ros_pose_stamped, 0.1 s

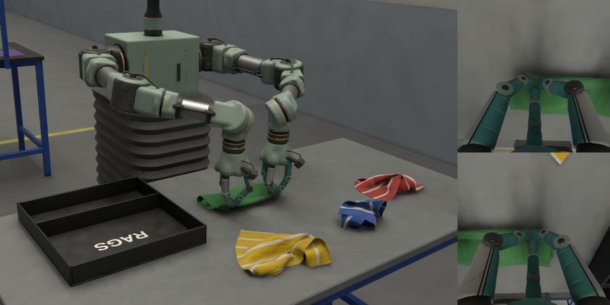R 594 -79 34, -3 0 -100, -53 -85 2, 0, tips 0 -15 144, 6 -1 145, -3 0 145. L 592 75 33, -4 0 -100, 55 -84 -2, 1, tips 0 13 144, 8 1 145, -4 0 146. Base. Camera 1646 -884 655, -75 57 -34, 59 81 4
right_pose: {position: {x: 0.5940, y: -0.0790, z: 0.0340}, orientation: {x: 0.962, y: -0.273, z: -0.016, w: 0.004}}
right_gripper: {position: 0.0001}
right_thumb: {thumb_x: 0.0000, thumb_y: -0.0147, thumb_z: 0.1440}
right_index: {index_x: 0.0060, index_y: -0.0008, index_z: 0.1454}
right_middle: {middle_x: -0.0034, middle_y: 0.0005, middle_z: 0.1447}
left_pose: {position: {x: 0.5920, y: 0.0753, z: 0.0329}, orientation: {x: -0.958, y: -0.286, z: 0.018, w: 0.005}}
left_gripper: {position: 0.0007}
left_thumb: {thumb_x: 0.0000, thumb_y: 0.0132, thumb_z: 0.1436}
left_index: {index_x: 0.0077, index_y: 0.0010, index_z: 0.1453}
left_middle: {middle_x: -0.0041, middle_y: 0.0001, middle_z: 0.1458}
base: {forward: 0.0000, left: 0.0000, turn_left: 0.000}

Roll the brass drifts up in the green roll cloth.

right_pose: {position: {x: 0.6001, y: -0.0790, z: 0.0280}, orientation: {x: 0.961, y: -0.273, z: -0.038, w: 0.009}}
right_gripper: {position: 0.0240}
right_thumb: {thumb_x: 0.0000, thumb_y: 0.0046, thumb_z: 0.1331}
right_index: {index_x: -0.0244, index_y: -0.0140, index_z: 0.1195}
right_middle: {middle_x: 0.0239, middle_y: -0.0140, middle_z: 0.1202}
left_pose: {position: {x: 0.5987, y: 0.0759, z: 0.0264}, orientation: {x: -0.957, y: -0.286, z: 0.038, w: 0.010}}
left_gripper: {position: 0.0249}
left_thumb: {thumb_x: 0.0000, thumb_y: -0.0055, thumb_z: 0.1322}
left_index: {index_x: -0.0235, index_y: 0.0136, index_z: 0.1200}
left_middle: {middle_x: 0.0258, middle_y: 0.0148, middle_z: 0.1184}
base: {forward: -0.0002, left: -0.0001, turn_left: 0.000}
